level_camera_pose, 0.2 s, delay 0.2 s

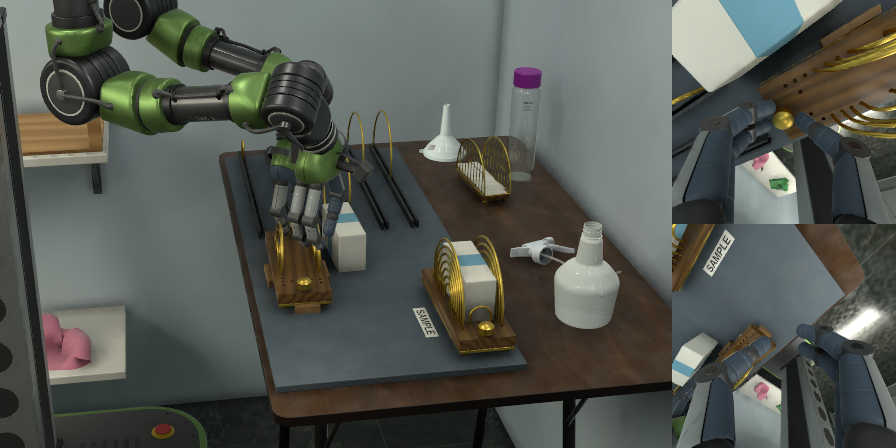R -18 700 1458, 0 100 0, -50 0 -86, 28, tips 0 -23 145, 12 22 146, -12 22 146. L -73 821 1752, 0 100 1, -42 1 -91, 21, tips 0 20 144, 12 -18 146, -12 -20 146. Base. Camera 888, 0 43 90, 100 -1 0
R495675615500600500450500414028t500500500i500500500m500500500 L482705688500600501458501409021t500500500i500500500m500500500 B500500500

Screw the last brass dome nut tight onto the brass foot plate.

Rt500499500m500501500 L481705688500600500551500414022t500501500i500499500m500499500
